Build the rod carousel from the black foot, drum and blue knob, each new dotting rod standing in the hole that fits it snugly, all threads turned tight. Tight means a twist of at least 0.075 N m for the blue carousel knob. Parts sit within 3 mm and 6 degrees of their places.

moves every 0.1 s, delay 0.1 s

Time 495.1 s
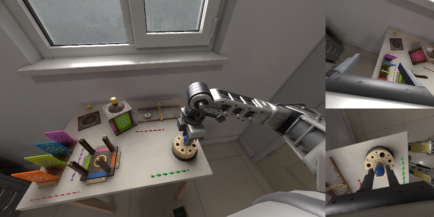C543 R526598310500600500527500404033e596559302 L378556290483577561596500527110e382521185

R500500500500445500500
R500500500500443500500
R500500500500443500500
R500500500500443500500
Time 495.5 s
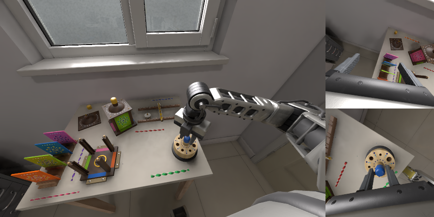C543 R526598310500600500589500454033e597556302 L378556290483577561596500527110e382521185

R500500500500444500500
R500500500500444500500e502491503
R500500500500443500500
R500500500500443500500
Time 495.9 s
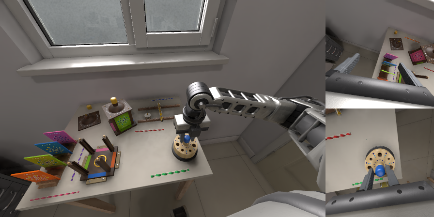C543 R526598310500600500594500535033e598553303 L378556290483577561596500527110e382521185

R500500500500443500500
R500500500500443500500
R500500500500443500500
R500500500500443500500
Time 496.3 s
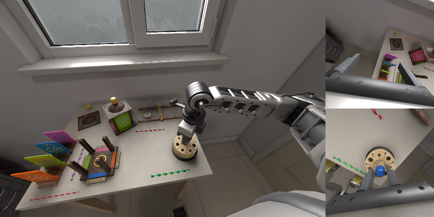C543 R526598310500600500527500596033e598551304 L378556290483577561596500527110e382521185

R500500500500443500500
R500500500500443500500
R500500500500444500500
R500500499499444500500
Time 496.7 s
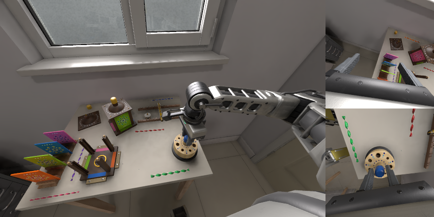C543 R526598310500600500447500585033e598549305 L378556290483577561596500527110e382521185

R500500500499443500500
R500500501500443500500e501492502
R500500500500443500500
R500499500500443500500
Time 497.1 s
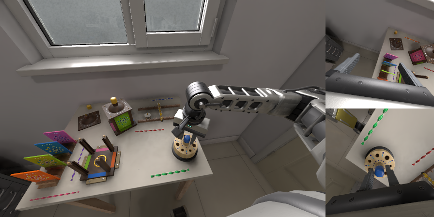C543 R526598310501600500404501528033e598547305 L378556290483577561596500527110e382521185

R500500500500443500500
R500500500500443500500
R500500500500443500500
R500500500500444500500
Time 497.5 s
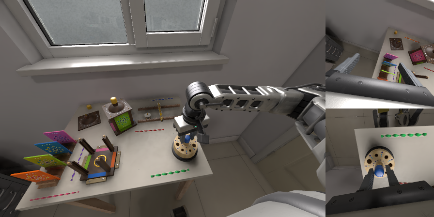C543 R526598310500600500415500447033e598545306 L378555290483577561596500527110e382521185

R500500500500444500500
R500500500500447500500
R500500500500466500500
R500500500500487500500
